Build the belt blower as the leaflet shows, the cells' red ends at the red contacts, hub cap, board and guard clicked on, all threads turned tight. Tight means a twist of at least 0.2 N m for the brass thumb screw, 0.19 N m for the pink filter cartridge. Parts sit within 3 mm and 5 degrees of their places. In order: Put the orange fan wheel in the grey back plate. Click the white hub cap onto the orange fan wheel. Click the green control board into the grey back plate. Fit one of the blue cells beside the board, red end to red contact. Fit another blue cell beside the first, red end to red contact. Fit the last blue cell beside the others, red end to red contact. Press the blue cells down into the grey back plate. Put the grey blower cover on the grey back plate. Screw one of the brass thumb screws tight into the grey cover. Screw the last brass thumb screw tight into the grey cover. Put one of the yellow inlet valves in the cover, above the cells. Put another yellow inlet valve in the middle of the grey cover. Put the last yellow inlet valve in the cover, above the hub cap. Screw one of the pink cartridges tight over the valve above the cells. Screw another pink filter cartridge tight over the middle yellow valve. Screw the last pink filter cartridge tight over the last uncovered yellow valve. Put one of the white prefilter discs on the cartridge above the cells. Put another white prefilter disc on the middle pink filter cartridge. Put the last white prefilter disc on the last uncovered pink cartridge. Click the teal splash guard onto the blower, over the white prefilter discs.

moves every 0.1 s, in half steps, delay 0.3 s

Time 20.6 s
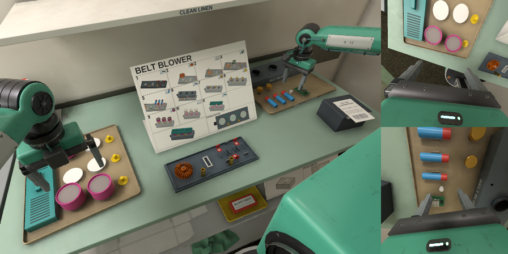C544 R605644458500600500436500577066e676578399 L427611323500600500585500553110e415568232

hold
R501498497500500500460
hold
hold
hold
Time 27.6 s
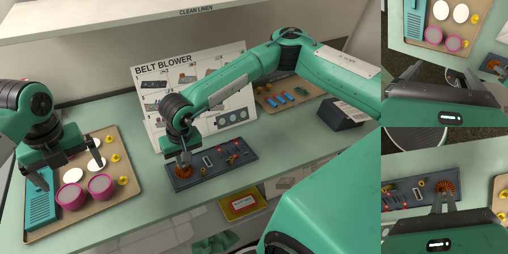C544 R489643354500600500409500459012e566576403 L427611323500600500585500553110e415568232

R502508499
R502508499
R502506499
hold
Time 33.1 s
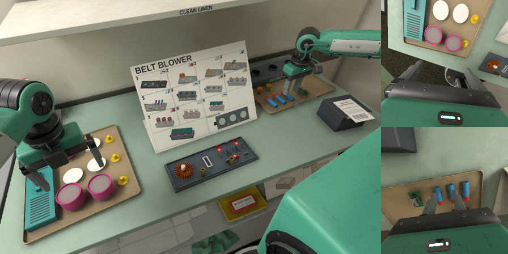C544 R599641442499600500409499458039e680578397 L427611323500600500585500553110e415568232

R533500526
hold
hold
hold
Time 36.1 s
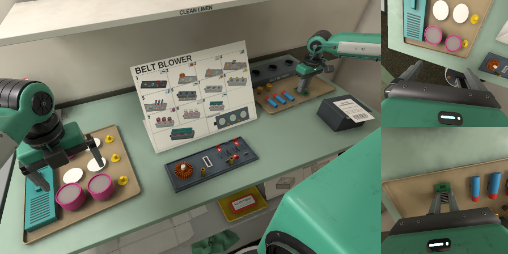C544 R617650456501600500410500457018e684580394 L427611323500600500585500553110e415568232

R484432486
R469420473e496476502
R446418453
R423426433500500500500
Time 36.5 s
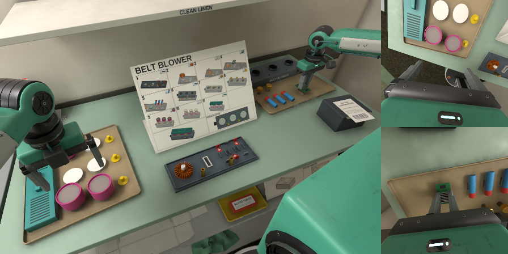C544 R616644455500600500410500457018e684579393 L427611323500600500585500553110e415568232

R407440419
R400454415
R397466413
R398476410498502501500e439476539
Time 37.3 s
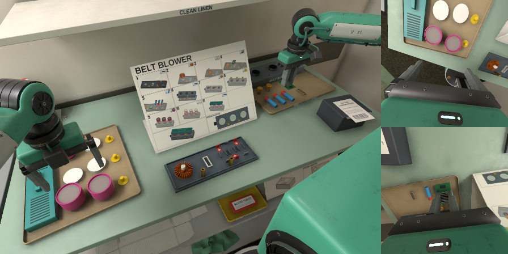C544 R583622426501600500409501458018e673571401 L427611323500600500585500553110e415568232

R396502411
R395506409
R397512408501502502500
R397516408e370492522
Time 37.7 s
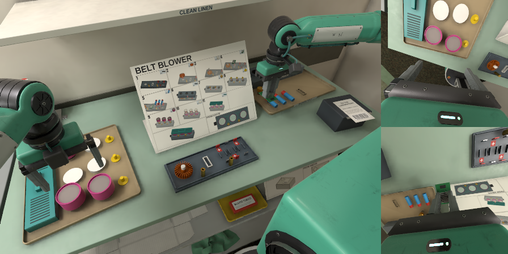C544 R560621407501600500409501458018e655567410 L427611323500600500585500553110e415568232

R398520410e366494513
R399526414498500501500e366498504
R399534414
R403540416
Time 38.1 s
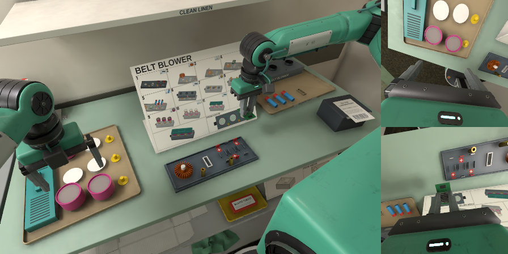C544 R538624388501600501409501459018e629565416 L427611323500600500585500553110e415568232

R413550423
R428558435501502502500
R451564455
R472560476
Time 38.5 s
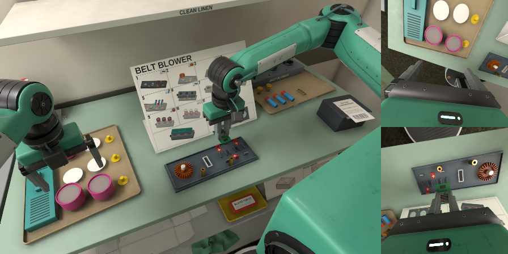C544 R517632371501600500409501459018e600566415 L427611323500600500585500553110e415568232

R491536491
R499512498
hold
hold
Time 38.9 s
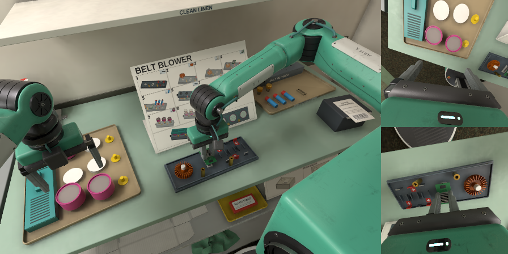C544 R508643362501600500409501459018e584573411 L427611323500600500585500553110e415568232

hold
hold
R505498502
hold
R505498502
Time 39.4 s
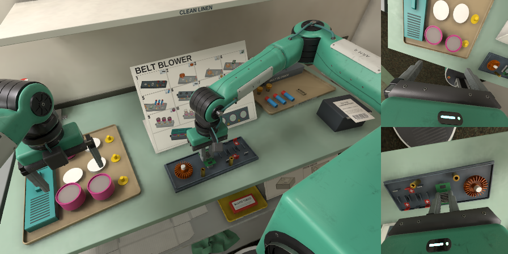C544 R507645362500600500409501459018e584574411 L427611323500600500585500553110e415568232

hold
hold
hold
hold
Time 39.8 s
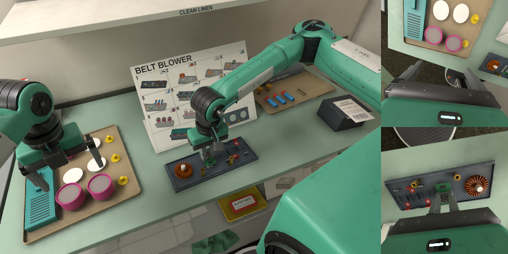C544 R508645363500600500409501459018e584574411 L427611323500600500585500553110e415568232

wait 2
R503500496
R502502495
R502506495
R503508496498500501500
R504508498
R503506501
R503506501
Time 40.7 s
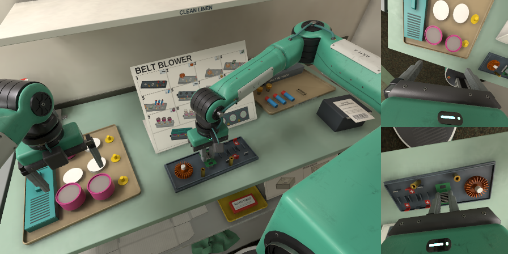C544 R508646362501600500409501459018e584575411 L427611323500600500585500553110e415568232

R502506499
R502506499
hold
hold
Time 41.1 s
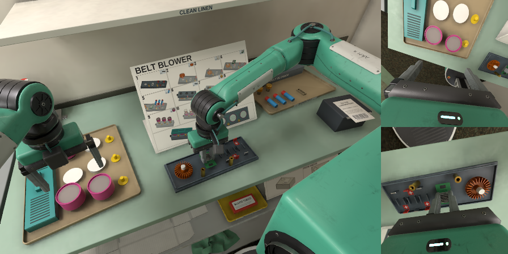C544 R508647362500600500409500459018e584576411 L427611323500600500585500553110e415568232

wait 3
R504498498
hold
hold
R502504499
R502508499
R502512499
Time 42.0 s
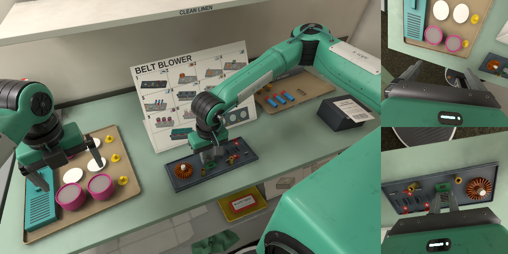C544 R508648362500600500409500459018e584577411 L427611323500600500585500553110e415568232

R504516498
R504520498
R504524498
R504524498
R504522498
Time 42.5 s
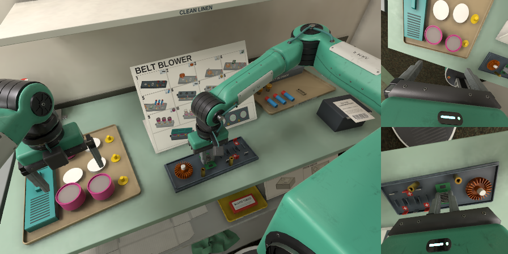C544 R508648362500600500409500459018e584577411 L427611323500600500585500553110e415568232

R504512498
R504504498
R504502498
hold
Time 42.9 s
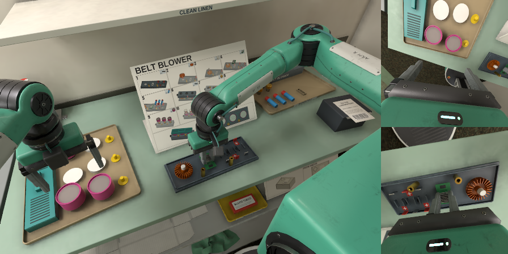C544 R508649362500600500409500459018e584577411 L427611323500600500585500553110e415568232

hold
hold
R502498499
hold
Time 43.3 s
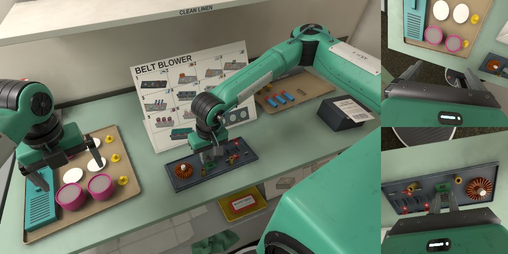C544 R508649362500600500409500459018e584577411 L427611323500600500585500553110e415568232

hold
hold
R502498499500500500510
R502498499500500500507
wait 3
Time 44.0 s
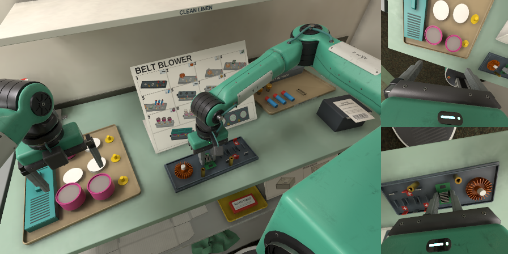C544 R508649362500600500409500459028e584577411 L427611323500600500585500553110e415568232

hold
R504482500
R509466505
R528462526
R549468549
R569472573
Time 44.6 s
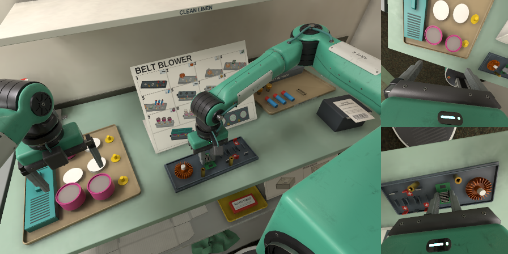C544 R508648362500600500409500459025e584576411 L427611323500600500585500553110e415568232

R580476585500498500500
R587480591
R587484591e615490508
R588486593e619492502
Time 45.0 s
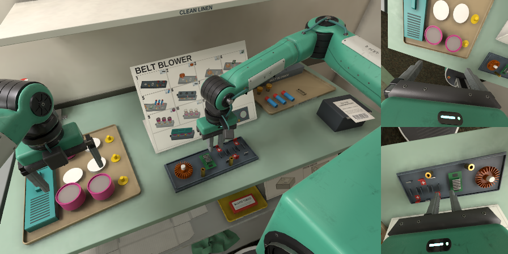C544 R517641371500600500409500459025e597573415 L427611323500600500585500553110e415568232

R588488593e611498494
R589490594502498499500e608502489
R589492594e601504484
R589496594e597504479
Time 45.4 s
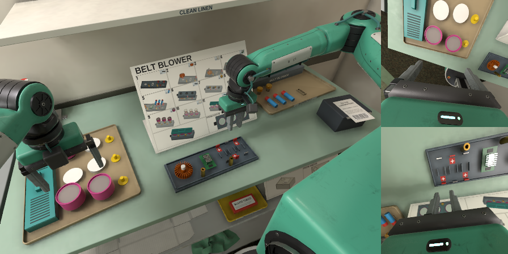C544 R534637391500600500409500459025e622571417 L427611323500600500585500553110e415568232

R586498594500500500500e582508477
R586502594500498500500e577508475
R588506593e570506474
R582512585
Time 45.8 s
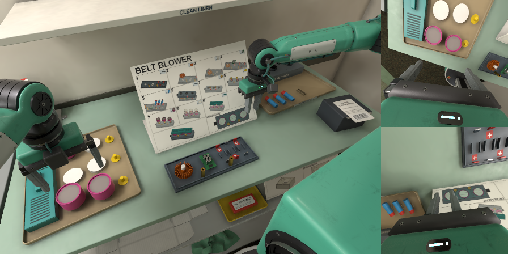C544 R553636411500600500409500458025e645572414 L427611323500600500585500553110e415568232

R573518576
R555530558
R536536538
R518524518
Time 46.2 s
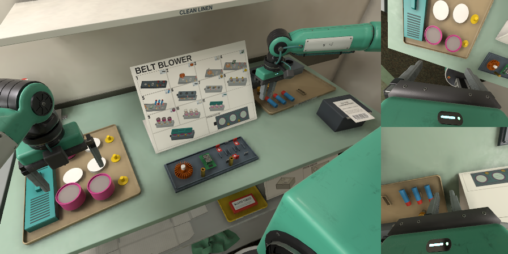C544 R568637428499600500410499457025e660573409 L427611323500600500585500553110e415568232

hold
hold
hold
hold
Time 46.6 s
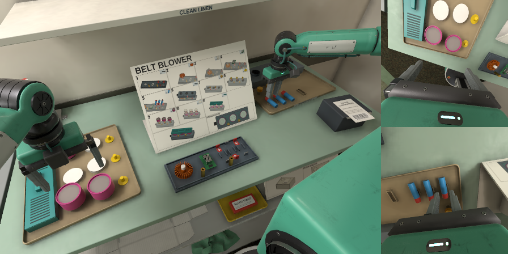C544 R578643439500600500410499457025e664576407 L427611323500600500585500553110e415568232

hold
R499498498
hold
hold
hold
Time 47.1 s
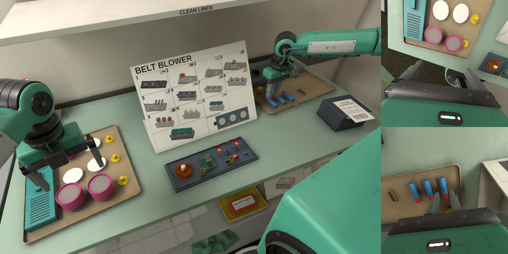C544 R578643439500600500410500457025e664576407 L427611323500600500585500553110e415568232

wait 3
R504514494
R508532489
R507538492
R504532496
R501518497
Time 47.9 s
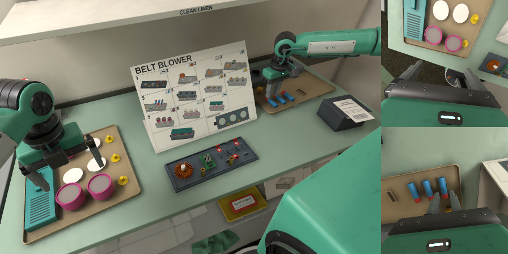C544 R578644439500600500410500457025e664577407 L427611323500600500585500553110e415568232

hold
hold
hold
R502500499500498500474
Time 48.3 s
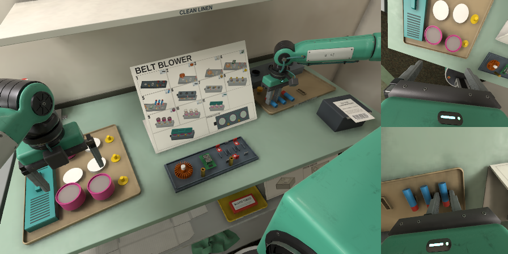C544 R579651438500600500410500457025e665579407 L427611323500600500585500553110e415568232

hold
hold
hold
R501486497
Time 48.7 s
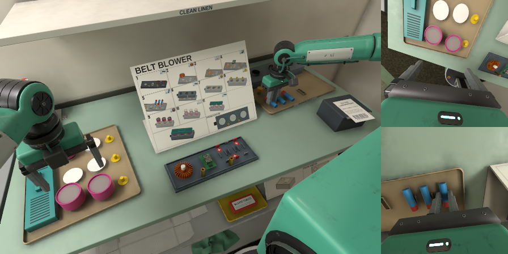C544 R579651438500600500410500456016e665579407 L427611323500600500585500553110e415568232

R499462494
R486444480
R467436460e484476508
R447442437500502500500e465470515
R432452420e454476520
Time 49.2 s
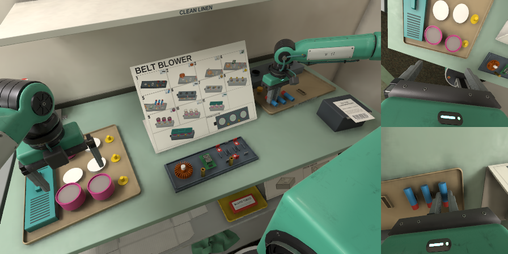C544 R579648437500600500410500456016e665578406 L427611323500600500585500553110e415568232

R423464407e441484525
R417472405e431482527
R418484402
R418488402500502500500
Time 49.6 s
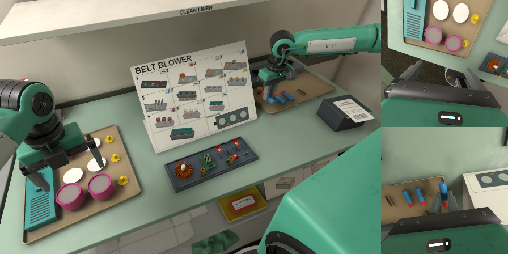C544 R569637426500600500410500457016e659573409 L427611323500600500585500553110e415568232

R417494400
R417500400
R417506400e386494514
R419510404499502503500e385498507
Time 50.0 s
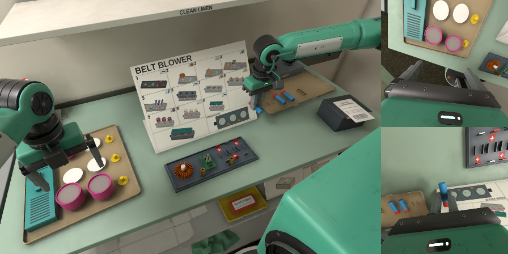C544 R552633406500600501409501457016e643570414 L427611323500600500585500553110e415568232

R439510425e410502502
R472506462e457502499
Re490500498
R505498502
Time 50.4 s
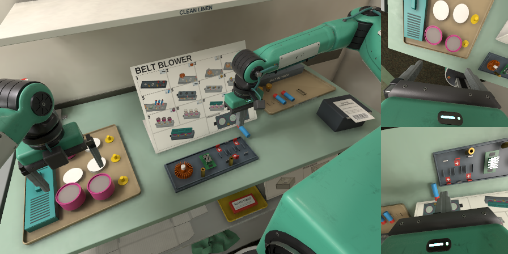C544 R534634385500600501409501458000e620569417 L427611323500600500585500553110e415568232

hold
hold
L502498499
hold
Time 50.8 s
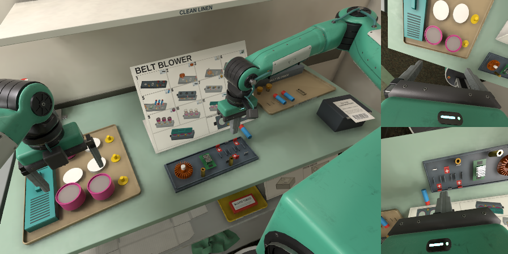C544 R530635380500600500409500459000e615569417 L427611323500600500585500553110e415568232

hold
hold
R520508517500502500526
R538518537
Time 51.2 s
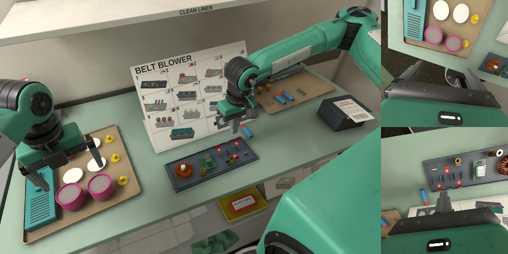C544 R530635380500600500409500459000e615569417 L427611323500600500585500553110e415568232

R555528553500504500500
R561534561500506500500
R558532558
R549526549500502500500
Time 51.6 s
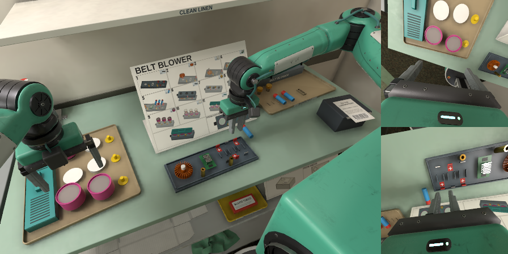C544 R532636383500600500409500460021e620570417 L427611323500600500585500553110e415568232

R528514526
R512504510
hold
hold
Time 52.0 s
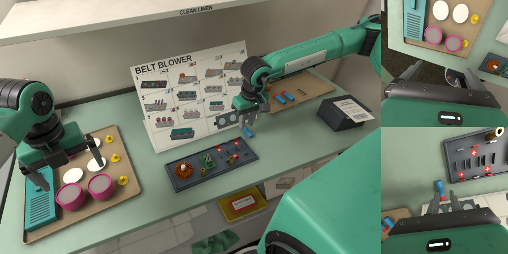C544 R545643396500600500407500462026e634574416 L427611323500600500585500553110e415568232

hold
hold
R504498498
R504498498500502500500
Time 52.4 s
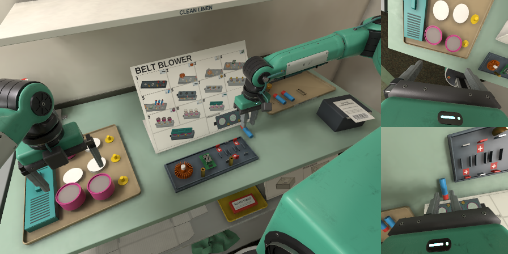C544 R546644397500600500407500462026e636575416 L427611323500600500585500553110e415568232

hold
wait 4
R504518498500498500500e494502501
R504534498
R504538498
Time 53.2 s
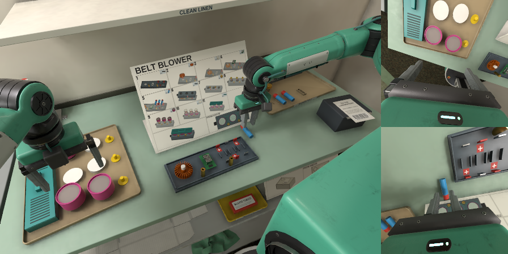C544 R546644397500600500407500463026e636575416 L427611323500600500585500553110e415568232

R504532498
R502520499
hold
hold
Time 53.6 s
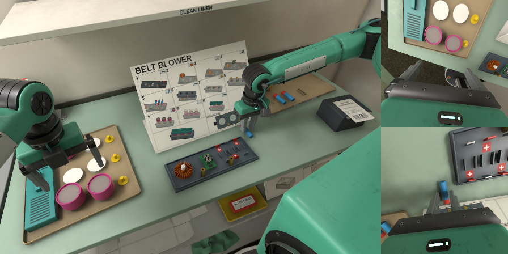C544 R547650397500600500407500462026e635577416 L427611323500600500585500553110e415568232

hold
R502498499500500500474
hold
hold
hold
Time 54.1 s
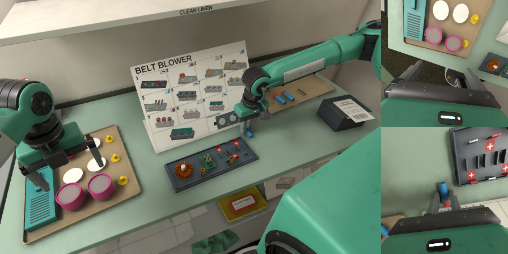C544 R547652397500600500407500462026e635578416 L427611323500600500585500553110e415568232

R501486497
R500466496
R488450486
R473444469
R458448451500498500500
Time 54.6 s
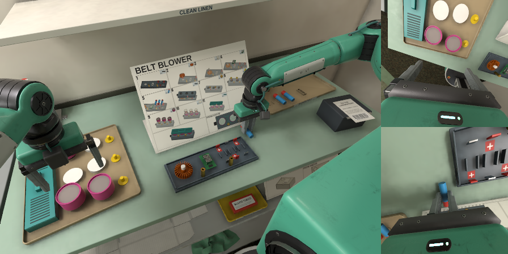C544 R546651397500600500407500462016e635578416 L427611323500600500585500553110e415568232

R447456442e428472504
R441468435500498500500
R440476432500496500500
R440490433
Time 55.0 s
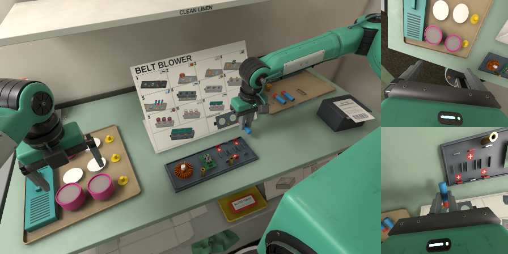C544 R541641391500600500408500462016e629573417 L427611323500600500585500553110e415568232

R443508434
R455526449501498502500
R472540467
R488536486
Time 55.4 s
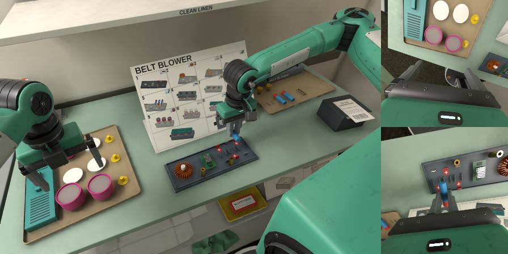C544 R530636379500600500408501460016e611569417 L427611323500600500585500553110e415568232

R499520494498500501500
hold
hold
hold
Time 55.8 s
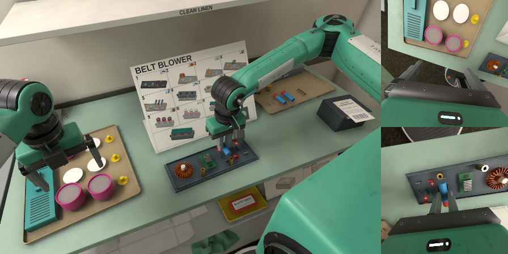C544 R521642370500600501409501459016e600573416 L427611323500600500585500553110e415568232

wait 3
R502500499
R502504499
R502508499
R502510499
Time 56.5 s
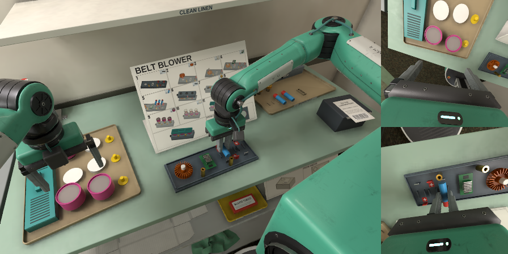C544 R521644370500600500409500459016e600574416 L427611323500600500585500553110e415568232

R502510499
R502510499
R502508499
R504508498
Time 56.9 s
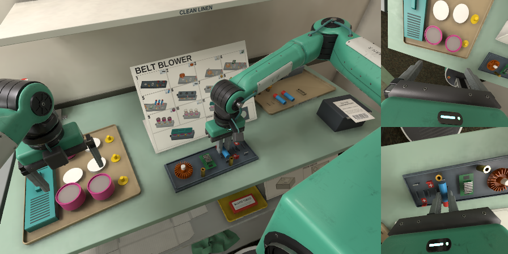C544 R521645370500600500409500459016e600575416 L427611323500600500585500553110e415568232

R504510498
R504512500
R503514501
R503514501
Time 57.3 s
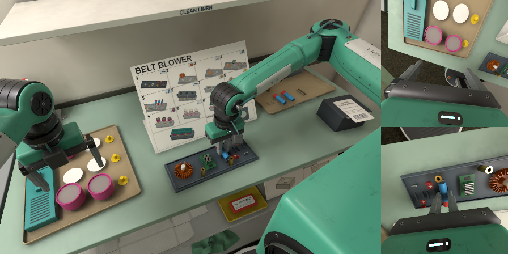C544 R521647370500600500409500459016e599576416 L427611323500600500585500553110e415568232

hold
R504504498
R504500498
hold
